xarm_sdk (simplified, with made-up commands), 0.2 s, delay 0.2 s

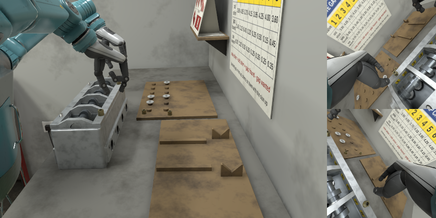R 497 -57 197, 0 1 -100, 98 22 0, 13, tips 15 27 124, 15 66 125, 6 44 74. L 497 228 198, 0 1 -100, -95 33 0, 13, tips 16 -27 124, 15 -67 125, 6 -43 74. Base. Camera 540 -807 430, 11 92 -38, 99 -14 -4
right.set_servo_cartesian([497.3, -56.6, 196.8, 179.9, -0.3, 102.5])
right.set_gripper_position(117)
right.move_thumb(14.8, 26.8, 124.4)
right.move_index(15.4, 66.5, 125.3)
right.move_middle(6.4, 43.7, 74.1)
left.set_servo_cartesian([497.1, 228.2, 197.9, -179.9, 0.5, -109.1])
left.set_gripper_position(118)
left.move_thumb(15.6, -27.0, 124.4)
left.move_index(15.1, -67.3, 125.5)
left.move_middle(6.4, -43.4, 74.1)
base.move(0.0, 0.0, 0.0)

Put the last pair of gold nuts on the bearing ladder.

right.set_servo_cartesian([496.6, -52.2, 197.1, 180.0, 0.0, 102.5])
right.set_gripper_position(118)
right.move_thumb(14.9, 26.7, 124.4)
right.move_index(14.5, 67.0, 125.2)
right.move_middle(6.3, 43.7, 73.3)
left.set_servo_cartesian([496.7, 232.5, 197.1, -179.8, 0.2, -109.0])
left.set_gripper_position(116)
left.move_thumb(15.6, -26.5, 124.5)
left.move_index(14.5, -67.7, 125.4)
left.move_middle(6.3, -43.6, 74.3)
base.move(-10.4, 87.7, 4.6)
